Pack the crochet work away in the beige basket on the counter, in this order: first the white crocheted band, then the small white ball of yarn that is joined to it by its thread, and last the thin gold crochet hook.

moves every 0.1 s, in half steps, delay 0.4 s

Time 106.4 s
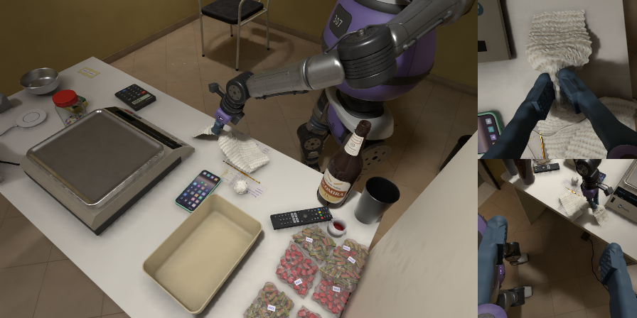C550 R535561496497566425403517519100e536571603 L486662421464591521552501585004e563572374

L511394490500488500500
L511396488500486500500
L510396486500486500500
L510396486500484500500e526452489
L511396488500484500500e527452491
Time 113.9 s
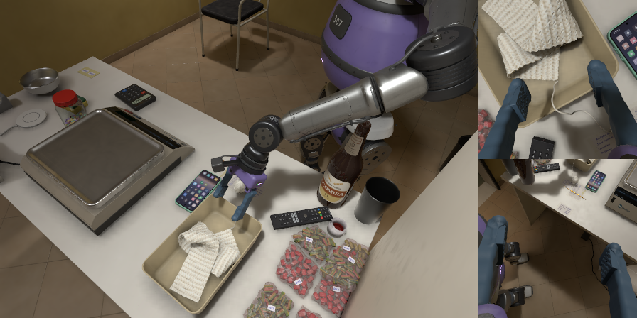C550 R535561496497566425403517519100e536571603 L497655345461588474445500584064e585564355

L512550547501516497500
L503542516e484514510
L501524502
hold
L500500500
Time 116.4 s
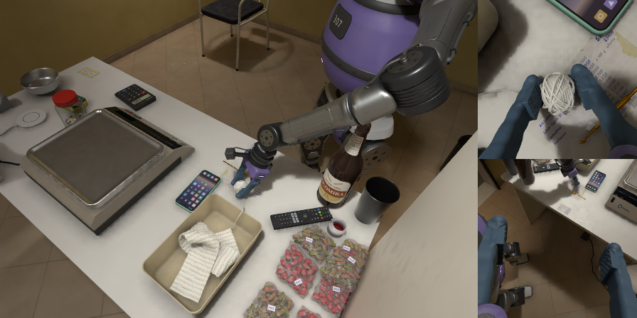C550 R535561496497566425403517519100e536571603 L504679372459590487471500596031e581575359

L500488500
L500474500
L500452500e509468489
L500436500
L500442500
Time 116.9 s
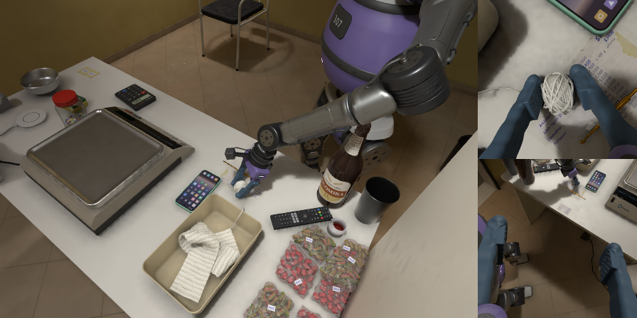C550 R535561496497566425403517519100e536571603 L504679372459590487471500596029e581575359

L502462499
L500482500
hold
hold
hold
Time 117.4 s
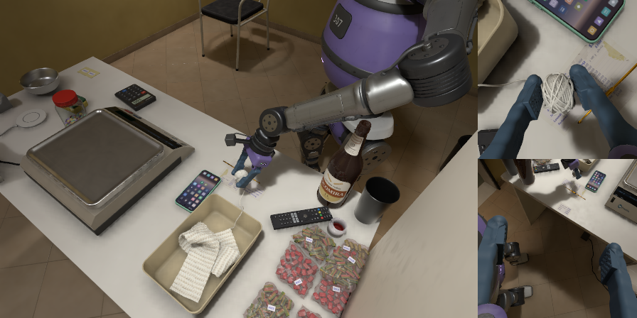C550 R535561496497566425403517519100e536571603 L504666372459590487471500596028e585567356

L499498498
L497488491
L492472477
L484452459500496500500
L477438438500492500500
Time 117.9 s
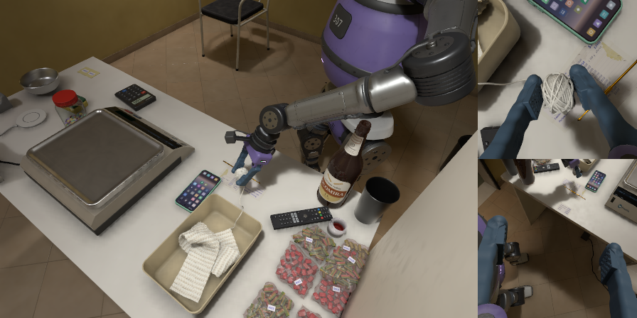C550 R535561496497566425403517519100e536571603 L504664372459590487471500596028e586566355

L472438423500486500500e507472496
L467444416498482501500
L464450411499478503500
L463456409499476503500
L463456409497476503500
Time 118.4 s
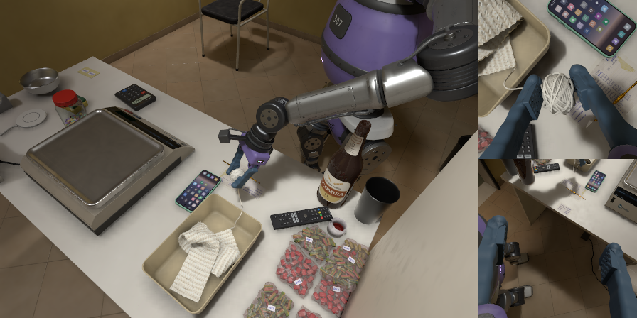C550 R535561496497566425403517519100e536571603 L500653360460590486466500594028e589562354

L465456408497476503500
L464460407497474503500
L468476412497474503500
L480528441497480503500
L494578477497486503500
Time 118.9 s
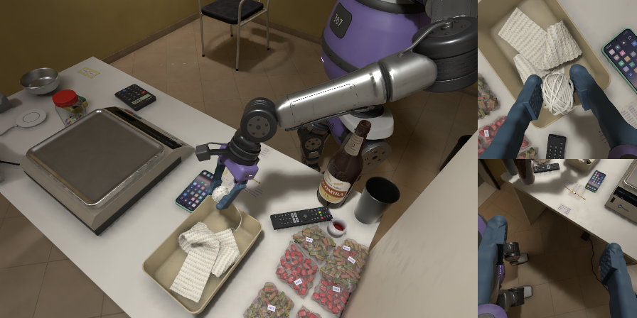C550 R535561496497566425403517519100e536571603 L490640335462589476447500585028e585559355

L506602506498492501500
L513604525500496500500
L517598539503498497500
L520592548504500494500
L517578543504500494500e491528518
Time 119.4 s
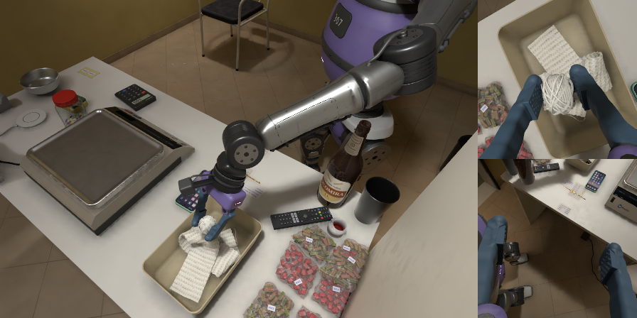C550 R535561496497566425403517519100e536571603 L485646320466588468432500573028e574567363

L512562530503500497500
L508546516
L504536505500500500527
L500520500
hold
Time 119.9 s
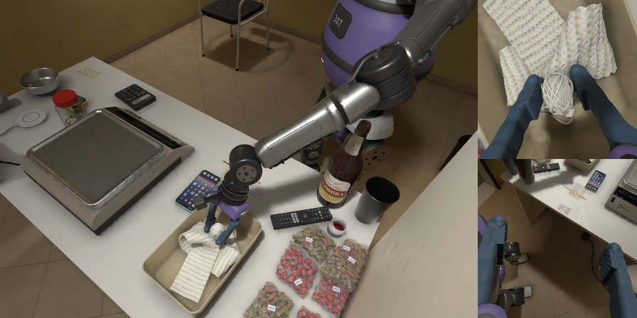C550 R535561496497566425403517519100e536571603 L489671330469590470431500573028e571578368

hold
hold
hold
L500500500
hold
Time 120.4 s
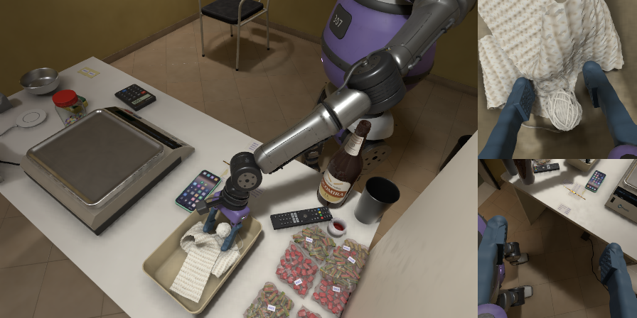C550 R535561496497566425403517519100e536571603 L490677332469591471431500573055e570584371

hold
L503484503
L509464508
L515436514
L522416522501502497465
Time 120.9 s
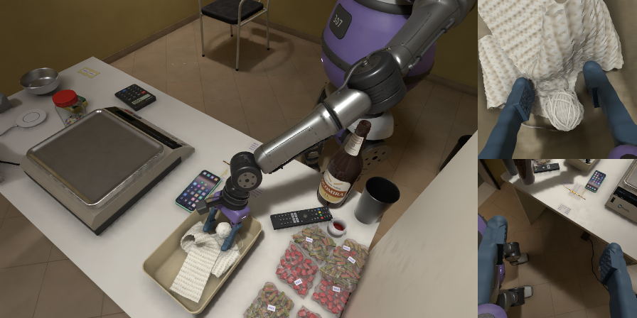C550 R535561496497566425403517519100e536571603 L490677332469591471431500573055e570584371

L524420534501512496500
L524438545502524493500
L517466549501532491500
L512488549501534489500
L510500549501536489500
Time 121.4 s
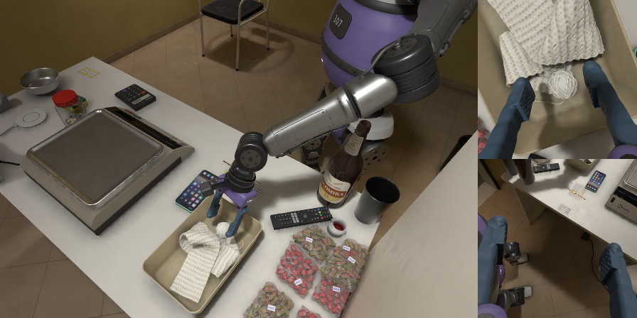C550 R535561496497566425403517519100e536571603 L494662336469591471433501574049e576570362

L510502547501536491500
L510504547501536491500e502490499
L510504547503536491500
L509504546501534491500
L509506546501534491500
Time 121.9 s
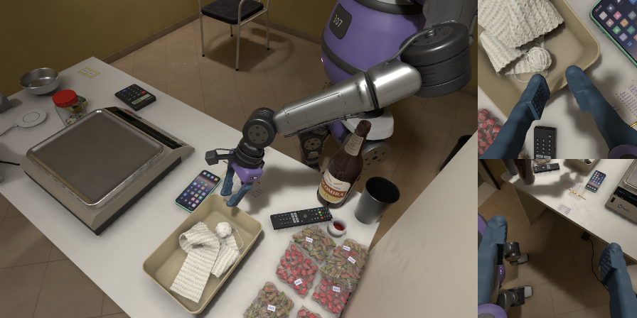C550 R535561496497566425403517519100e536571603 L498655349469593481459505591021e583563357

L510504547501536491500
L510504547501536491500
L509504546501534491500
L509504546501536489500
L509504546501536491500
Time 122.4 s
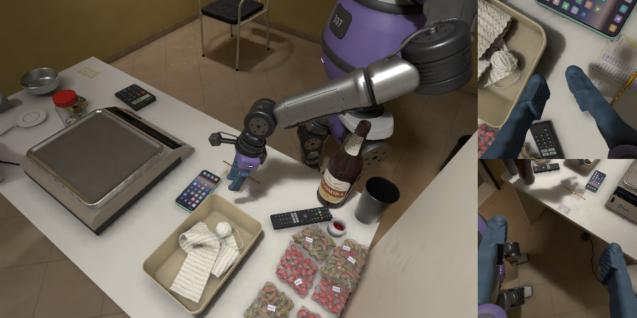C550 R535561496497566425403517519100e536571603 L500657362473596492492506600021e583562357

L512504547501534491500
L512506547501534491500
L509508546501536491500
L511518545501536491500
L510530543501534491500
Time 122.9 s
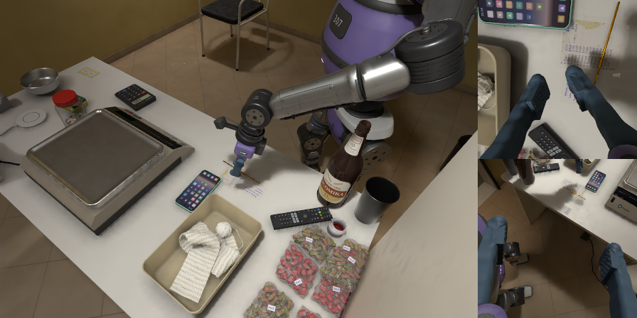C550 R535561496497566425403517519100e536571603 L503658375480598501527505596021e581562358

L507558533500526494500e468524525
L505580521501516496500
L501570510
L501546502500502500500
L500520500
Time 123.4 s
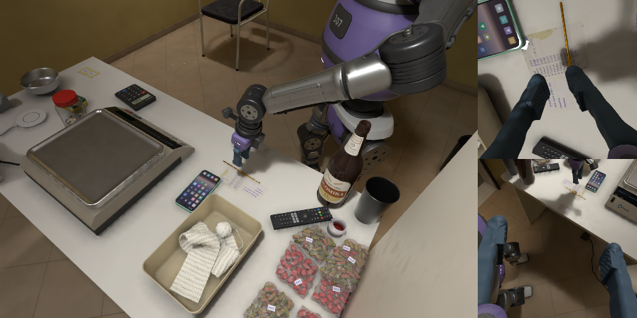C550 R535561496497566425403517519100e536571603 L506663387489599507557500582020e576565361

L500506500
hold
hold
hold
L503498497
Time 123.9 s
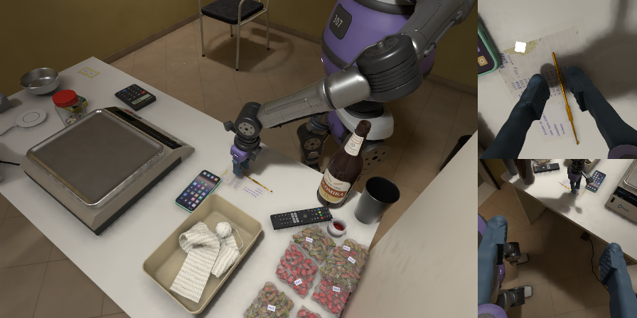C550 R535561496497566425403517519100e536571603 L506677389491599507561500579021e571573366

L513500489
L528502476
L551502457
L566502446500502500500
L556502454
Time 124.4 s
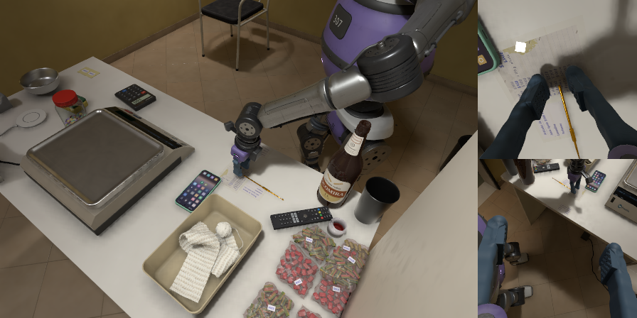C550 R535561496497566425403517519100e536571603 L507677389491599507561500579021e571573366

L538502470
L518502485
hold
L500500500
hold
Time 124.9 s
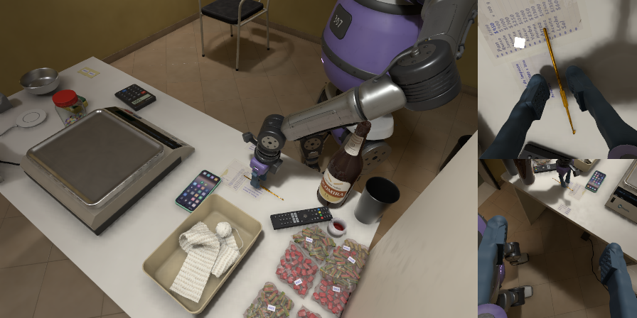C550 R536561496497566425403517519100e536571603 L520677378491599507562500579021e583570358

L500500500
L503502497
L506504494
L508506493500502500500
L508506493
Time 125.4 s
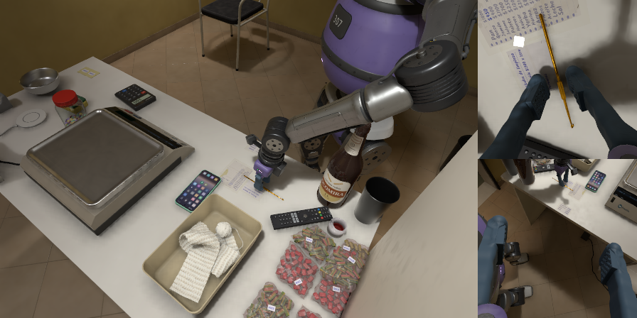C550 R535561496497566425403517519100e536571603 L522678377491599507562500579021e585570356

L506506494
L503508497
L502510499
L500510500
L500510500
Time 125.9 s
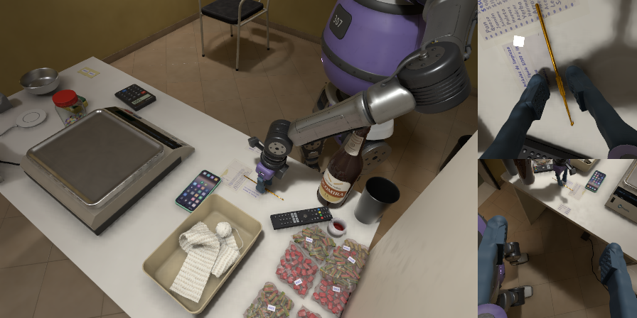C550 R535561496497566425403517519100e536571603 L523679375491599507562500578021e586571356

L500500500
hold
hold
hold
hold
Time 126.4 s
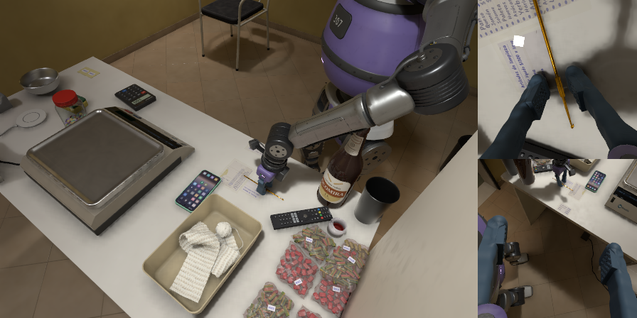C550 R536561496497566425403517519100e536571603 L524680375491599507562500578020e586572356

hold
L500502500
L500504500500500500480
hold
L500506500
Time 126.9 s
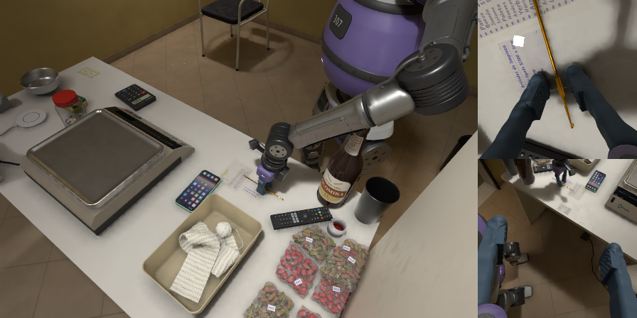C550 R535561496497566425403517519100e536571603 L524680375491599507562500578020e586572356

hold
hold
hold
hold
hold
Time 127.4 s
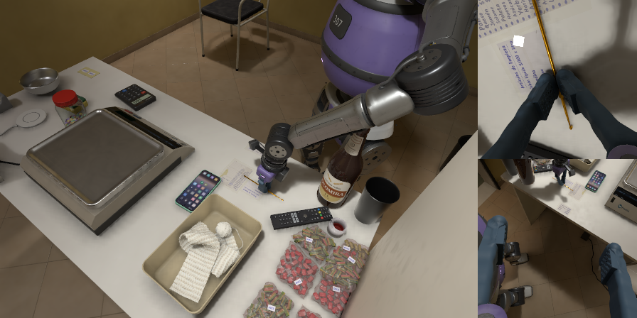C550 R535561496497566425403517519100e536571603 L524681375491599507562500578001e586572356

L500500500
L500492500
L500478500
L500460500
L500450500
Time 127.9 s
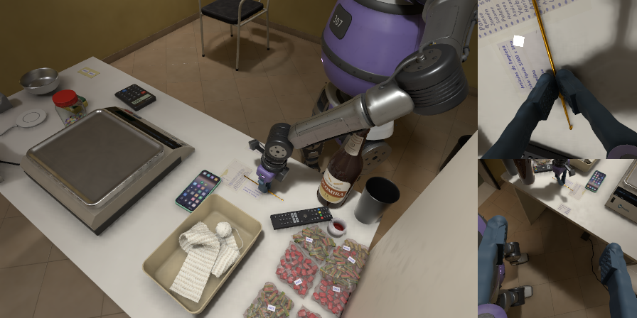C550 R535561496497566425403517519100e536571603 L524681375491599507562500578001e586572356

L500458500500500500500
L500472500
L498486501
hold
hold
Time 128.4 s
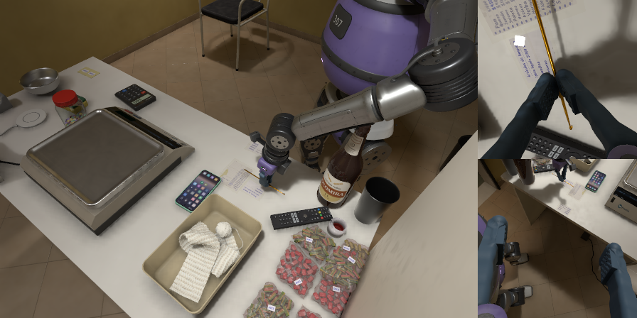C550 R535561496497566425403517519100e536571603 L524672375491599507562500578001e589568354

L500484500
L500462500
L499434496500498500500
L495418491501494502500
L486434477499482504500
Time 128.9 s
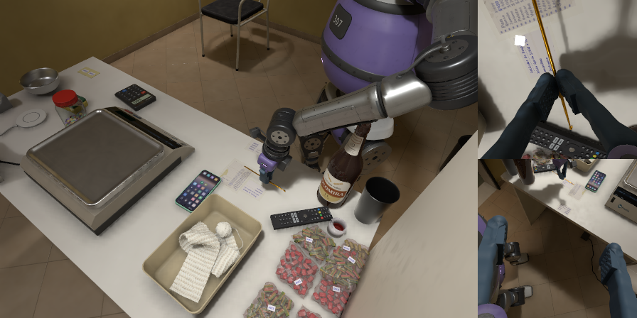C550 R535561496497566425403517519100e536571603 L524669375491599507562500578001e590566353

L478462465500470506500e511482494
L473484456501464508500
L470496455499464509500
L473502456499466509500
L473500456499466509500
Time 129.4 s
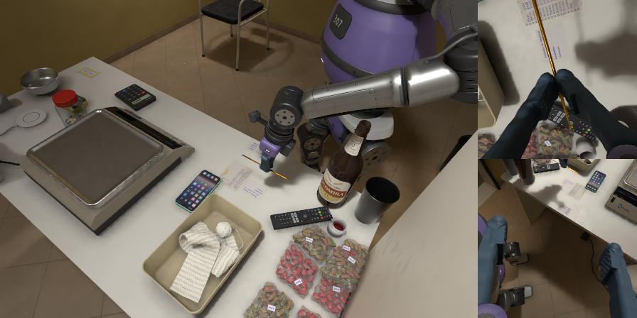C550 R536561496497566425403517519100e536571603 L522652371487599506554502584001e597560350

L473500456499464509500
L473500456499464509500
L473500456499466511500
L473498456499466511500
L475500456499466509500
